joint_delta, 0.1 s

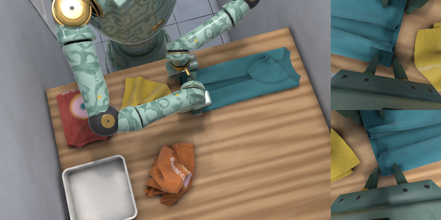R joints 74 32 -96 99 -135 81 78, 440 -106 22, 2 13 -99, 51 85 12, 40. L joints 68 3 -101 102 85 -108 107, 332 -47 20, 17 4 -98, -50 -86 -12, 39. Torso joints 342. Base. Camera 608 -418 1302, -18 17 -97, 72 70 -1

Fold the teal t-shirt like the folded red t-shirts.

R497499500496500497499500 L497500500496496504496500 B500500500
